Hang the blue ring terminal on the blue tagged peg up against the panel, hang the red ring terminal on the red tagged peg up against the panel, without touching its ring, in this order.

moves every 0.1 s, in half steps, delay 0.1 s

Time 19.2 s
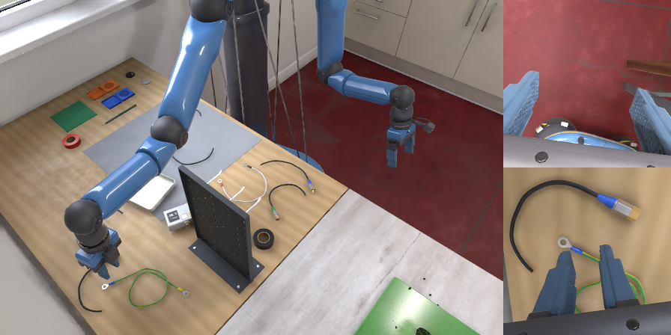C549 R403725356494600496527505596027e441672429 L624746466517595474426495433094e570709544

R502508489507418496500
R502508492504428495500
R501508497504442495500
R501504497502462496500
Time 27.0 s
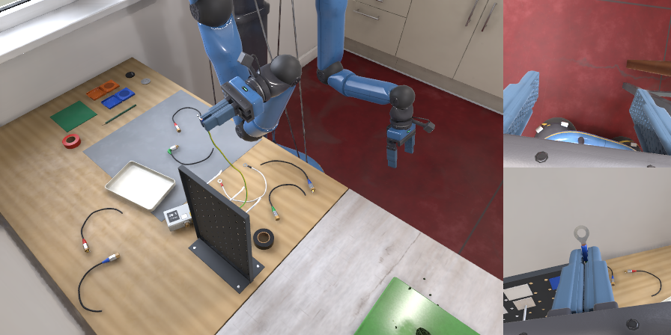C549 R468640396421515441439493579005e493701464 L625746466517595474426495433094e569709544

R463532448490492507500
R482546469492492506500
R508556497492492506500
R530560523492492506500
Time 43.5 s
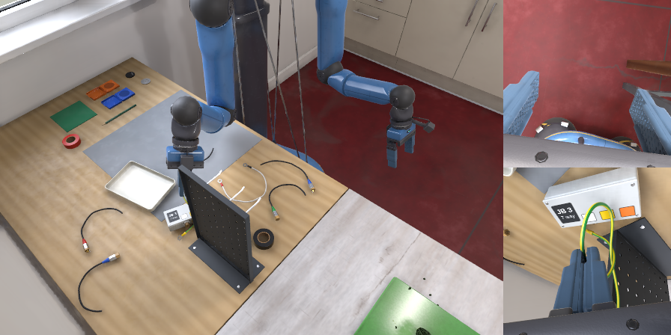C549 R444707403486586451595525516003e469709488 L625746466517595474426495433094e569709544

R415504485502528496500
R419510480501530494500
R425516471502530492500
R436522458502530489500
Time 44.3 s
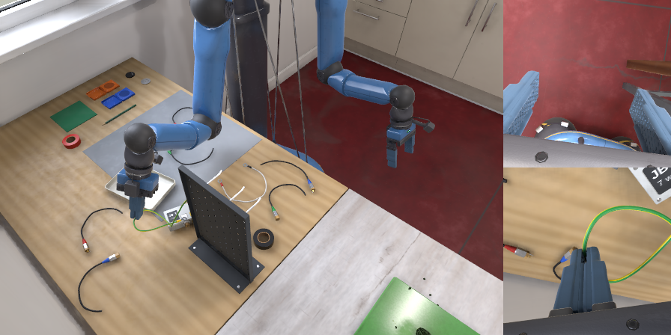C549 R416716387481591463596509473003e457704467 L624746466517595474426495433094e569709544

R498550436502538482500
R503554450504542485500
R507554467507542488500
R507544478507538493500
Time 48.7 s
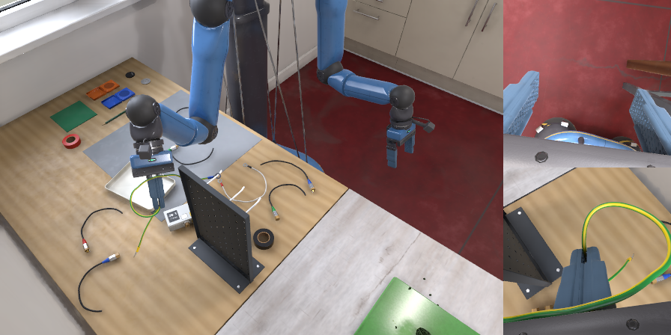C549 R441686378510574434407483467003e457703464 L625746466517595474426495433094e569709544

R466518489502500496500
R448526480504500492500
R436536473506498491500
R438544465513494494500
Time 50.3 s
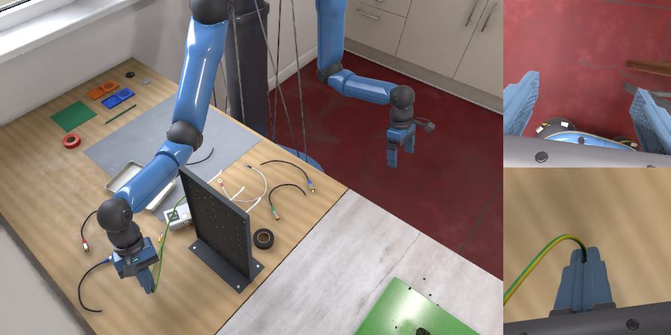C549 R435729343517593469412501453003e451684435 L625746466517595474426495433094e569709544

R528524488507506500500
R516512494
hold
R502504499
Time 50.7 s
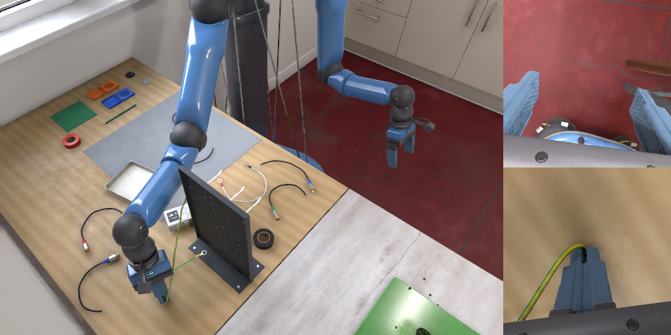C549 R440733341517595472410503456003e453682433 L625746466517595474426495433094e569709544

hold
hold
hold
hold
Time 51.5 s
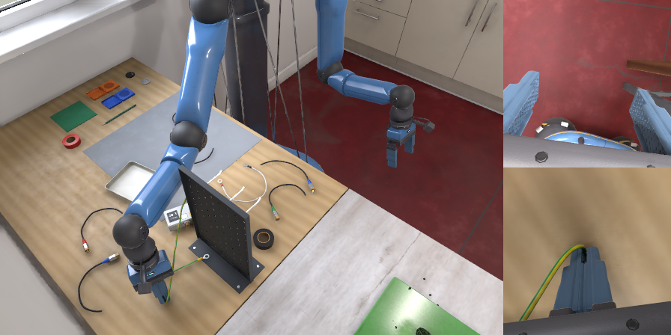C549 R440733341517595472410503456003e453683434 L624746466517595474426495433094e569709544

R499500520496474508500
R498500523496472508500
R498500523496474508500
R498498518497478507537
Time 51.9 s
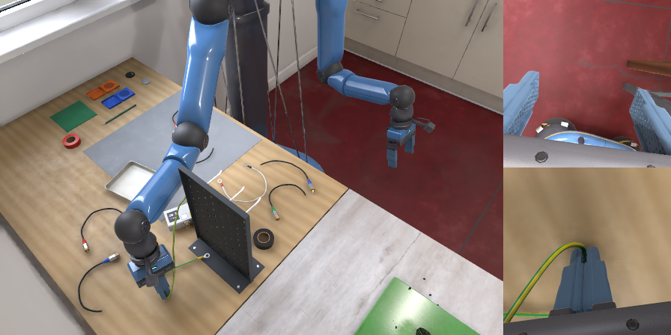C549 R440733345517595472420496440003e454687438 L625746466517595474426495433094e570709544

R499498510498486504500
hold
hold
hold
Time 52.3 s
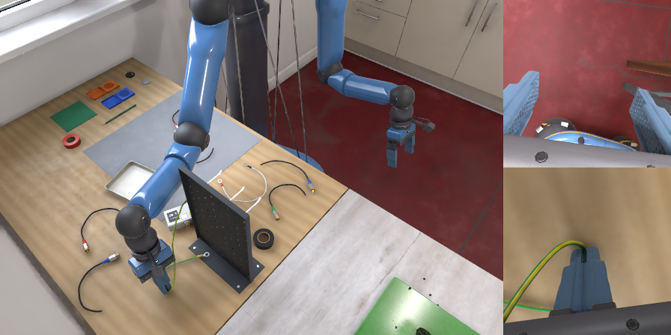C549 R440733347517595472426493433014e454687439 L625746466517595474426495433094e570709544

hold
hold
hold
R500496500
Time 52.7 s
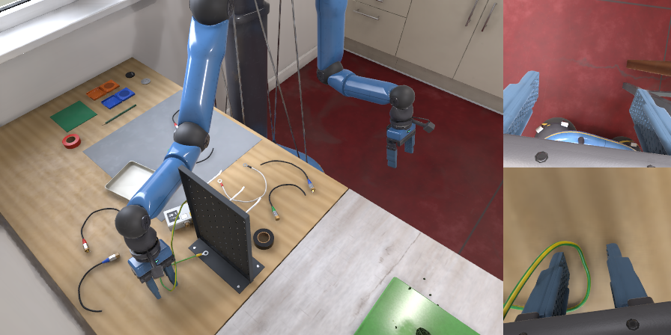C549 R440733347517595472426493433040e454687439 L624746466517595474426495433094e569709544

R497480499499494503500
R494458499498488504500
R492442498498484504500
R492438498498480504500
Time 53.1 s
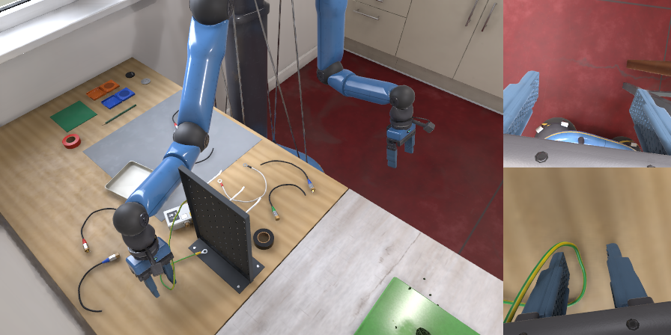C549 R439727346516595472430491429040e453686437 L625746466517595474426495433094e569709544

R491442497496482505500
R493452497498486504500
R497472499499492503500
hold
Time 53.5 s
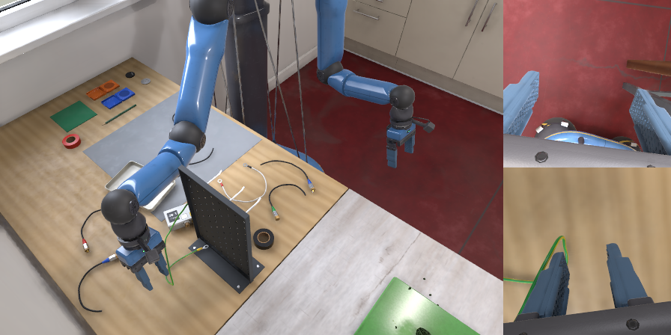C549 R437715346517595472439487422040e452683435 L624746466517595474426495433094e569709544

hold
hold
hold
hold
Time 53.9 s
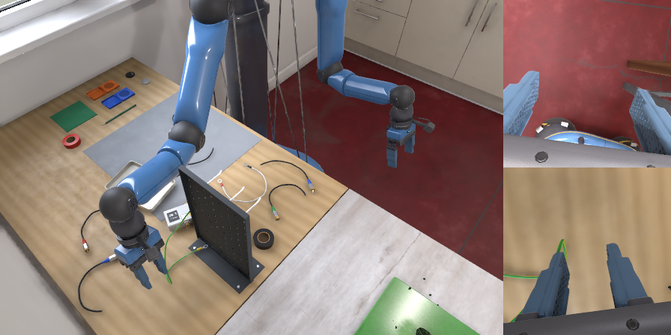C549 R437715346516595472440487421040e452683435 L624746466517595474426495433094e569709544

R473492511500480514490
R445484525500458529500
R421486541501444538500
R405496556504436543500
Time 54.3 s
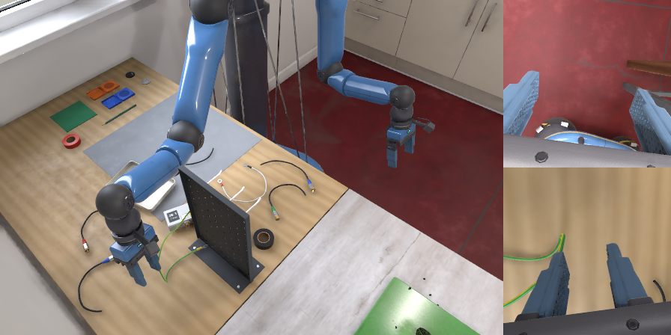C549 R429713349508596474460480411031e449683436 L625746466517595474426495433094e570709544

R404510564510434544500
R406522565512436543500
R417538563515436540500
R430550554518438538500
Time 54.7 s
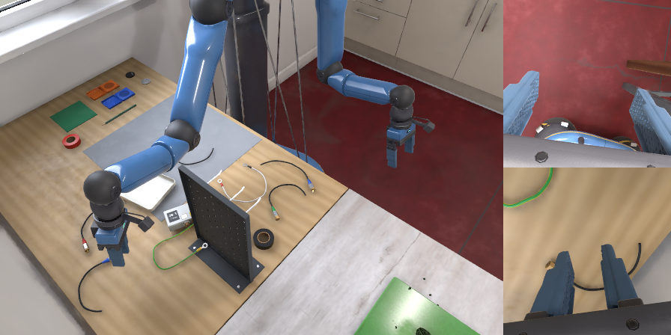C549 R408716363488597480514482403030e447689443 L624746466517595474426495433094e569709544

R453552538518448531500
R472544523516462523500
R488526511509480513500
hold
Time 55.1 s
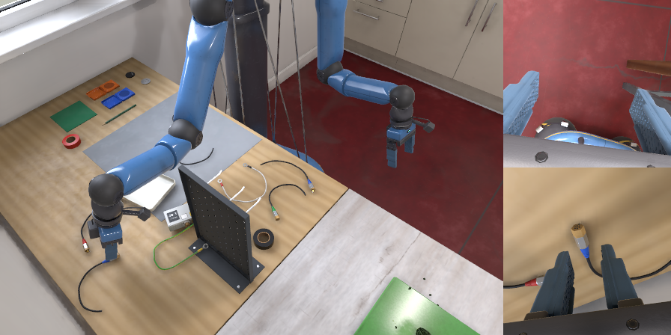C549 R399726370474595485549499413030e448693448 L624746466517595474426495433094e569709544

hold
hold
R500506500
R500514500
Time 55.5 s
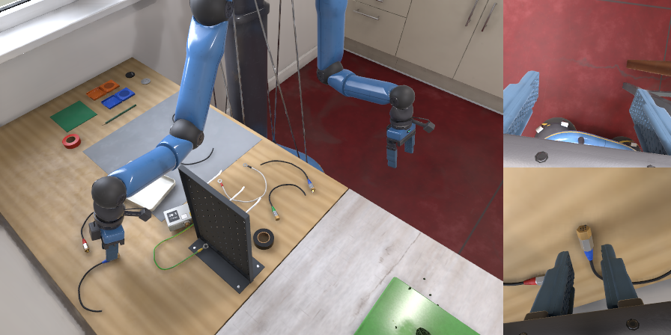C549 R399727370474595485549500413030e449693448 L624746466517595474426495433094e569709544

R500522500498500501500
R500524500
R500522500
R500518500
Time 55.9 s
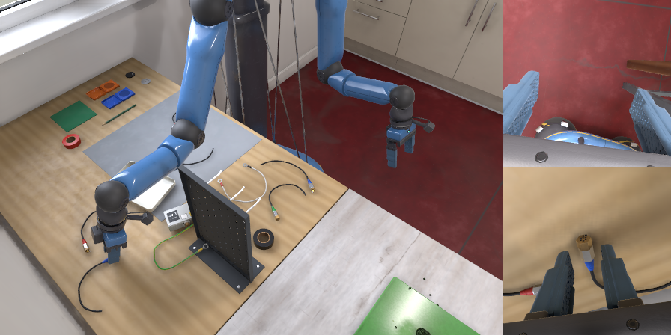C549 R399732370473595485549500413030e449694449 L624746466517595474426495433094e569709544

R500510500
hold
hold
R500500500500500500470
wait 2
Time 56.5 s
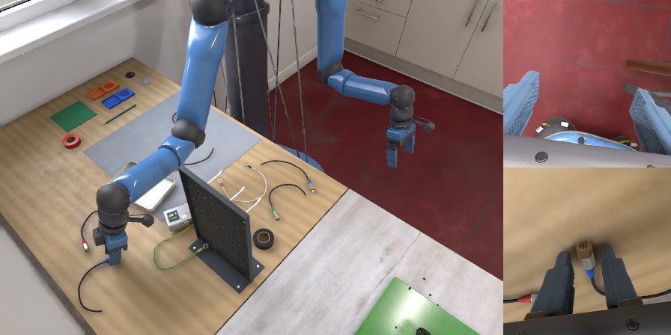C549 R399734370473595485549500413030e449694450 L625746466517595474426495433094e569709544

hold
R501498502
hold
hold
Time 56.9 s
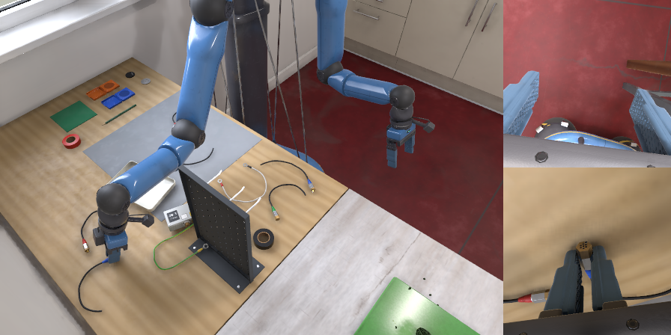C549 R399733370473595484549500413014e449694450 L624746466517595474426495433094e569709544

hold
R501480502500498500500
R504460502500492500500
R507454500500484500500
R513458498498474501500
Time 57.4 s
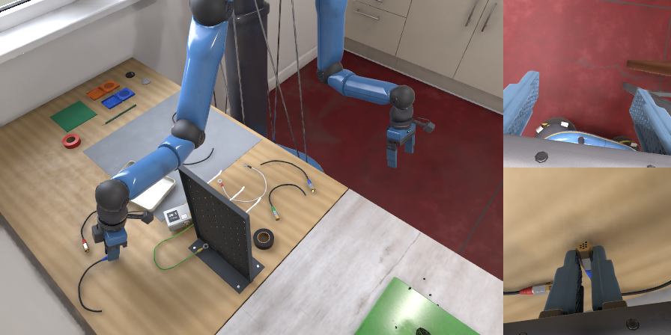C549 R400728370474595483553500415014e449694449 L624746466517595474426495433094e569709544

R517464496498468501500
R518472498497466502500
R519480497497466502500
R519486497499464503500
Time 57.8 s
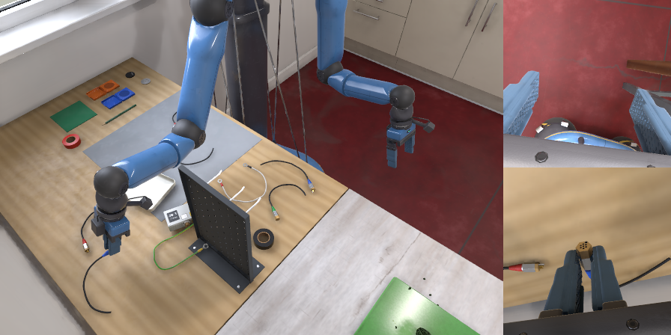C549 R403721370477594475572499430014e450695451 L624746466517595474426495433094e569709544

R521496496501464502500
R521506496502464499500
R522516497503466498500
R522526497503468498500
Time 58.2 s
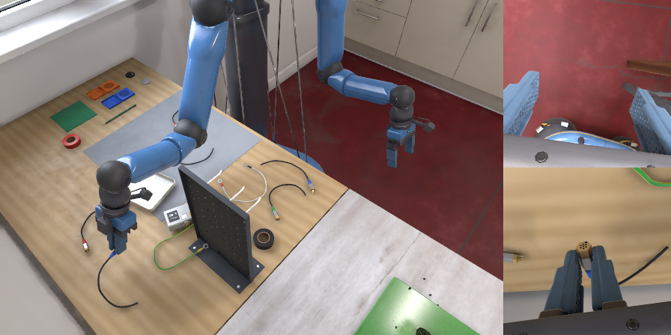C549 R408721369484594471588500453014e450696452 L625746466517595474426495433094e569709544

R522540497503474498500
R516548499502482499500
R510546501
R503534501500502500516
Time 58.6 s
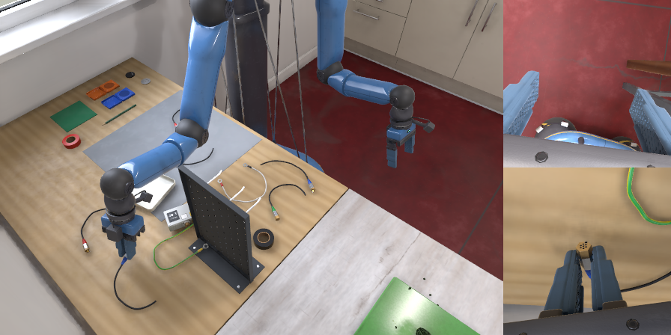C549 R412730369490595471595500468014e452697455 L625746466517595474426495433094e569709544

R500518500
R500504500500502500500
hold
hold
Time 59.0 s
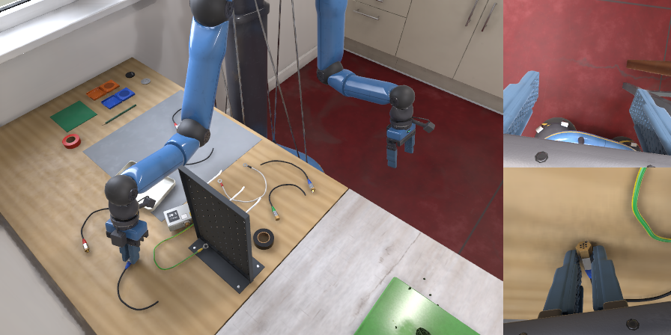C549 R412733369490595471594500467029e452698455 L624746466517595474426495433094e569709544

hold
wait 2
R502476506501490509500
R503450515502478521500
R502426525505470533500
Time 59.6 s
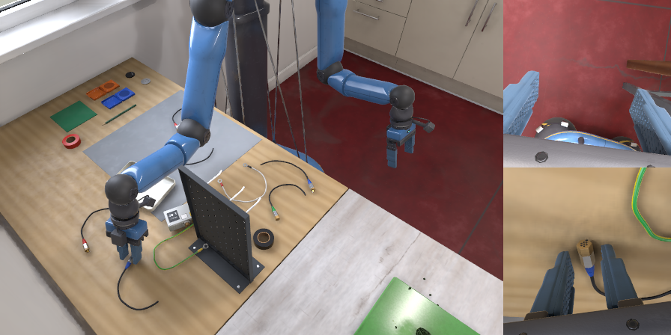C549 R412730369487595471596505472030e453698456 L624746466517595474426495433094e569709544

R498412533507466543500
R498402537507466550500
R502400539509468554500
R507398539512472554500
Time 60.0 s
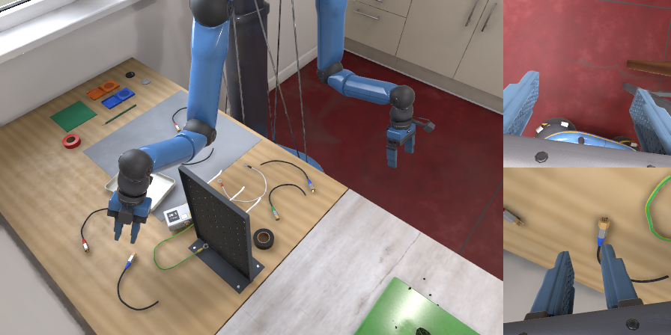C549 R413710377463588468593537497030e459701459 L625746466517595474426495433094e569709544

R512398540513474552500
R523400542513476549500
R532406544516478549500
R541414547519478547500
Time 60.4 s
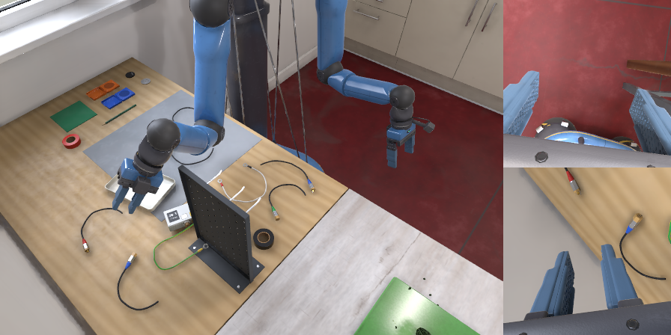C549 R417688386439572466571569518030e465703461 L624746466517595474426495433094e569709544

R554420548523474545500
R567434549529470543500
R577450547536468543500
R587470540544464540500
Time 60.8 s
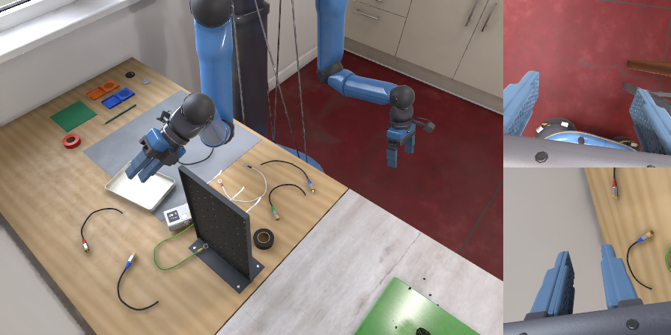C549 R429672396425555463538581544030e474705466 L625746466517595474426495433094e569709544

R595488535548460540500
R598504528551456543500
R601516522552454545500
R600522517547454548500
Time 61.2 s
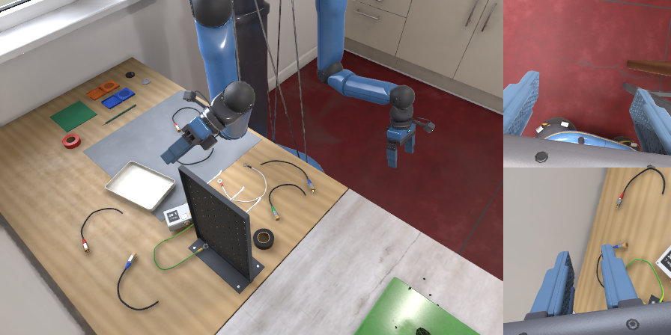C549 R450671404422545457495564576030e480708477 L625746466517595474426495433094e569709544

R597526515542452552500
R589526510532454555500
R579522507522456555500
R564520495514462553500
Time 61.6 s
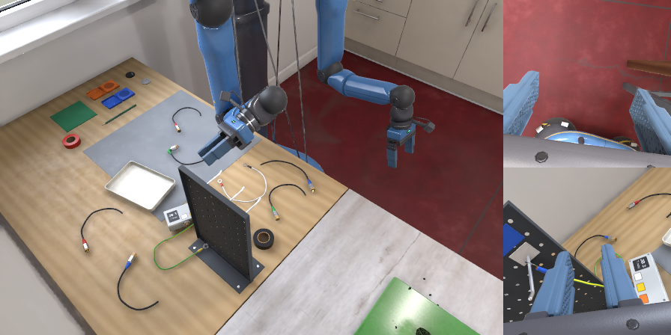C549 R471676407425528440448530580030e475710492 L625746466517595474426495433094e569709544

R547520481507468550500
R522522457502478542500
R500522440498488533500
R482516437499496520500
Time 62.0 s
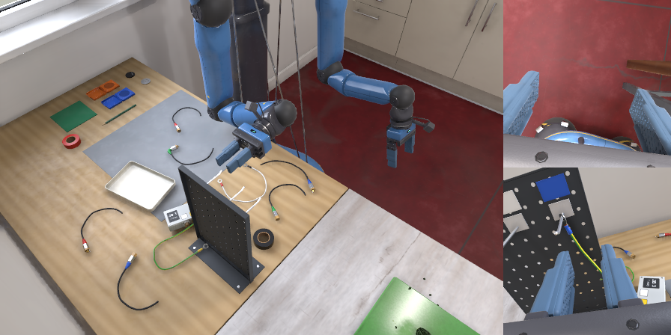C549 R478680401432505427427505568030e470710498 L624746466517595474426495433094e569709544

R469508443499498510500
R467500455
R472498466
R484498479
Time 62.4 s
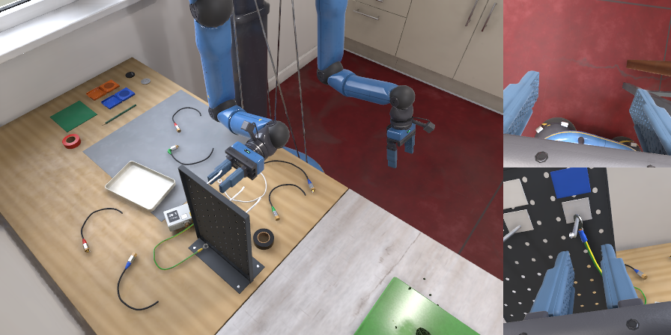C549 R472681389433500426426500567030e472710495 L625746466517595474426495433094e569709544

hold
hold
hold
R495500496502500503488
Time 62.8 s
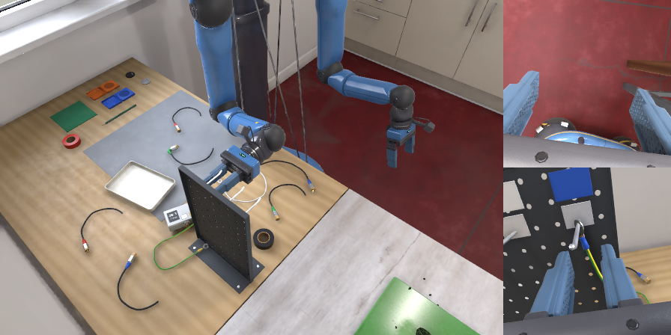C549 R471681388433500426426500567030e472710495 L625746466517595474426495433094e569709544

R491500489506500506500
R487498487507500507500
R487498487507500507500
R488500486507500507500
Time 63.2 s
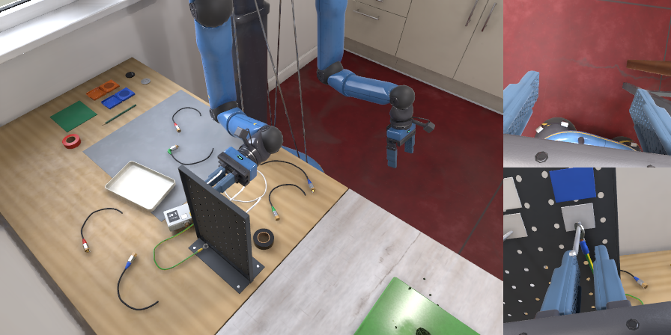C549 R468681385433500426426493567018e473710494 L625746466517595474426495433094e569709544

R491500489507500507500
R494498494
hold
hold
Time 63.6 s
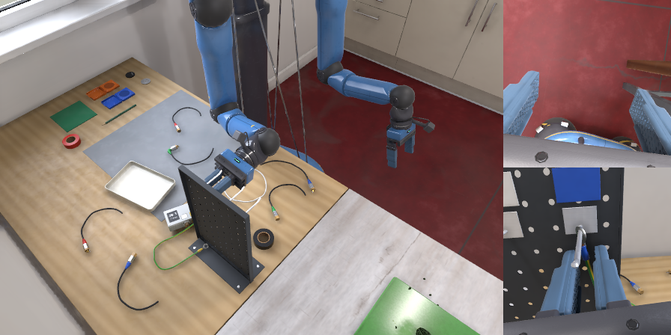C549 R467681383433500426427488567018e473710493 L625746466517595474426495433094e569709544

R500500500500500500482
hold
hold
hold
hold
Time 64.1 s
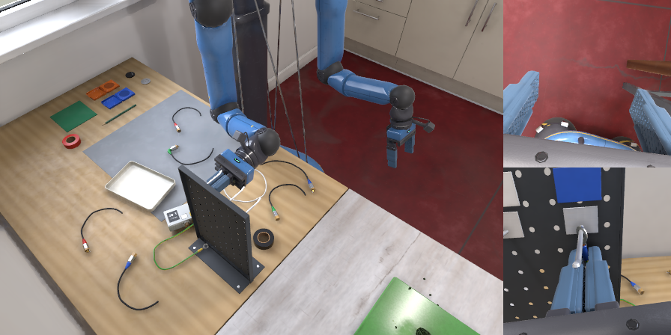C549 R467681383433500426427488567006e473710493 L625746466517595474426495433094e569709544

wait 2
R497500499
R495500496
R493500493
R490500492
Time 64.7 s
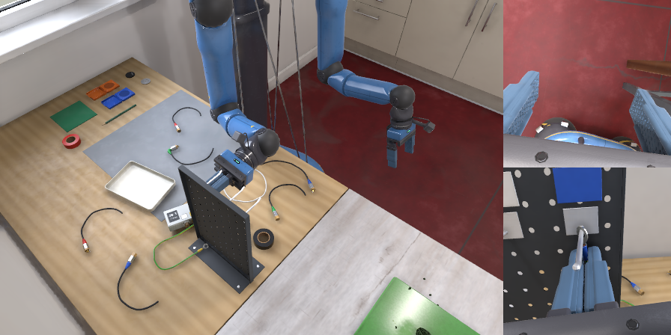C549 R467681382433500426427488567005e473710493 L625746466517595474426495433094e569709544

R490500492
R493500493
hold
hold
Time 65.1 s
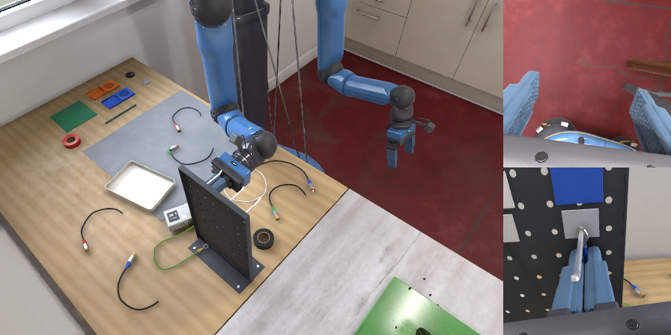C549 R465681381433500426427488567005e474710492 L625746466517595474426495433094e569709544

hold
R498498501500500500521
hold
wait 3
R500500500
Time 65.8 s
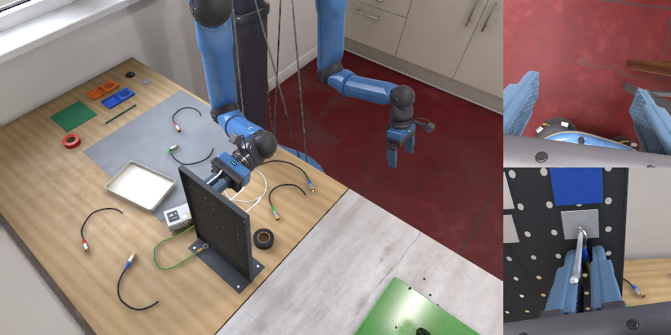C549 R465681381433500426427488567026e474710492 L624746466517595474426495433094e569709544

hold
hold
R500500500
hold
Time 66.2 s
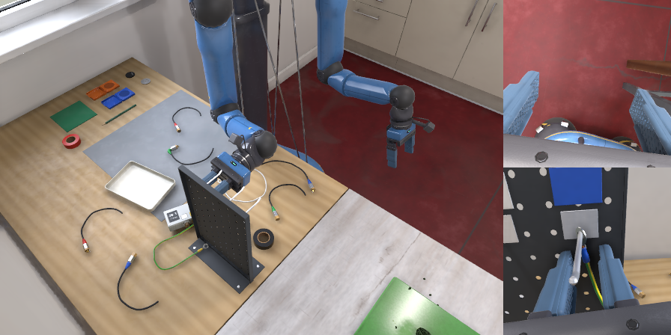C549 R465681381433500426427488567026e474710492 L625746466517595474426495433094e569709544

hold
R511500512
R525500527
R533498535
R533498538
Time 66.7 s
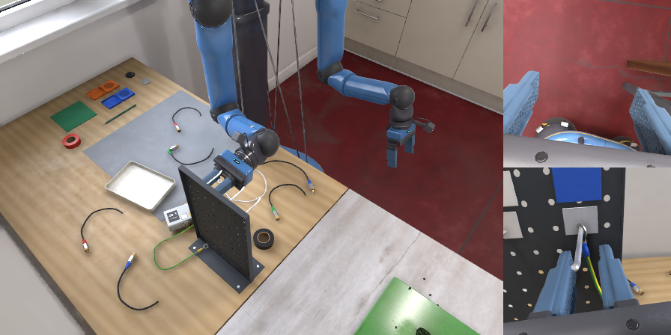C549 R469681385433500426427488567026e473710494 L624746466517595474426495433094e569709544

R531500535
R526500528
R516500516
hold
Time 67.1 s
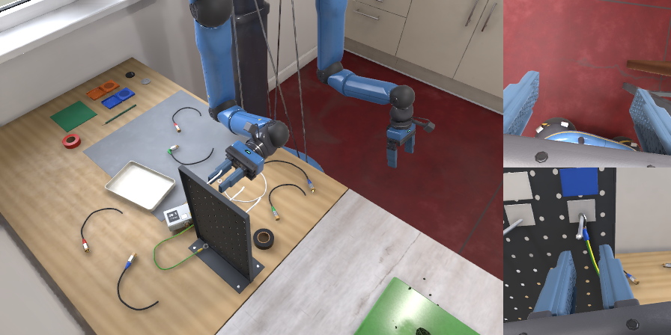C549 R475681392433500426426488567026e472710496 L625746466517595474426495433094e569709544

hold
hold
B498502500
B490508500
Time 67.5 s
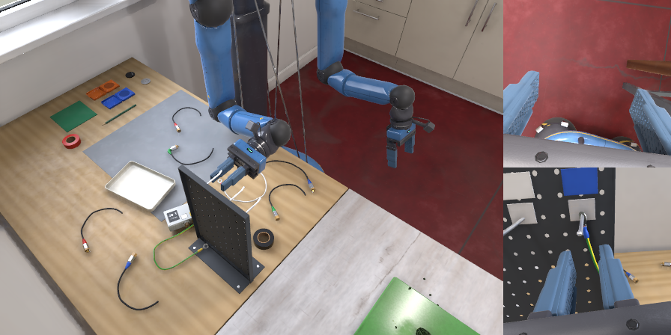C549 R475681392433500426427488567026e472710497 L625746466517595474426495433094e570709545

B480517500
B472524500
B469528500
B469527500
